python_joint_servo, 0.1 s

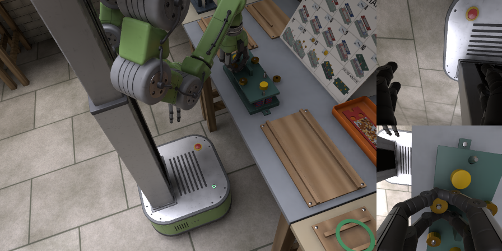R joints -37 -36 61 90 114 155 143, 317 -16 880, 0 0 -100, 99 14 0, 0, tips 20 -4 146, 18 3 143, -18 5 146, -18 -1 144. L joints -17 -27 -10 84 18 -74 129, 66 215 526, -24 12 -96, -2 -99 -12, 126, tips 18 74 147, 18 -74 147, -18 -74 147, -18 74 147. Torso joints 720. Base. Camera 22 -769 1601, 7 62 -78, 94 -29 -15
right.servo_j([-0.653, -0.623, 1.072, 1.564, 1.989, 2.704, 2.497])
right.gripper.move(0.000)
right.move_thumb(0.020, -0.004, 0.146)
right.move_index(0.018, 0.003, 0.143)
right.move_middle(-0.018, 0.005, 0.146)
right.move_ring(-0.018, -0.001, 0.144)
left.servo_j([-0.291, -0.480, -0.168, 1.472, 0.306, -1.293, 2.254])
left.gripper.move(0.126)
left.move_thumb(0.018, 0.074, 0.147)
left.move_index(0.018, -0.074, 0.147)
left.move_middle(-0.018, -0.074, 0.147)
left.move_ring(-0.018, 0.074, 0.147)
torso.move(0.720)
base.move(0.000, 0.000, 0.000)

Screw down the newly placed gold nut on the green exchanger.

right.servo_j([-0.655, -0.626, 1.078, 1.562, 1.984, 2.707, 2.495])
right.gripper.move(0.011)
right.move_thumb(0.019, -0.014, 0.147)
right.move_index(0.018, 0.015, 0.147)
right.move_middle(-0.018, 0.014, 0.147)
right.move_ring(-0.018, -0.014, 0.147)
left.servo_j([-0.292, -0.480, -0.168, 1.472, 0.306, -1.292, 2.255])
